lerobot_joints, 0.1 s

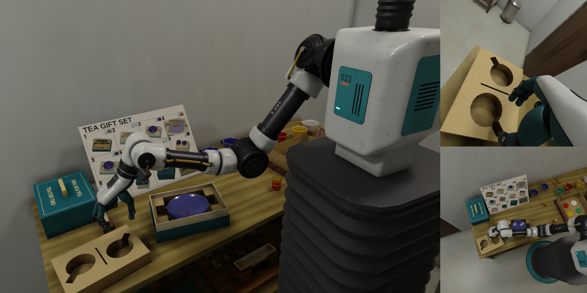R joints 27 10 82 12 -75 -4, 573 -294 118, -6 0 -100, 100 5 -6, 52, tips 15 13 125, 24 80 125, 6 80 125, -10 40 66, -21 39 59. Torso joints 437. Base. Camera 575 460 673, -35 -83 -43, -91 41 -3
{"j1.pos": 26.9, "j2.pos": 9.8, "j3.pos": 82.0, "j4.pos": 11.7, "j5.pos": -75.2, "j6.pos": -4.2, "grip.pos": 54, "thumb_x.pos": 15.0, "thumb_y.pos": 13.0, "thumb_z.pos": 124.7, "index_x.pos": 24.0, "index_y.pos": 80.0, "index_z.pos": 125.3, "middle_x.pos": 6.1, "middle_y.pos": 80.3, "middle_z.pos": 125.1, "ring_x.pos": -10.0, "ring_y.pos": 40.3, "ring_z.pos": 66.0, "little_x.pos": -21.0, "little_y.pos": 39.4, "little_z.pos": 59.2, "t1.pos": 437.3, "forward.pos": 0.0, "left.pos": 0.0, "turn_left.pos": 0.0}

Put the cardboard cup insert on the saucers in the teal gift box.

{"j1.pos": 28.7, "j2.pos": 8.7, "j3.pos": 78.1, "j4.pos": 11.3, "j5.pos": -72.9, "j6.pos": -5.7, "grip.pos": 55, "thumb_x.pos": 15.1, "thumb_y.pos": 12.8, "thumb_z.pos": 124.7, "index_x.pos": 24.0, "index_y.pos": 80.0, "index_z.pos": 125.3, "middle_x.pos": 6.1, "middle_y.pos": 80.1, "middle_z.pos": 125.0, "ring_x.pos": -10.0, "ring_y.pos": 40.3, "ring_z.pos": 66.5, "little_x.pos": -20.7, "little_y.pos": 39.5, "little_z.pos": 59.2, "t1.pos": 437.3, "forward.pos": -0.2, "left.pos": 0.1, "turn_left.pos": 0.0}
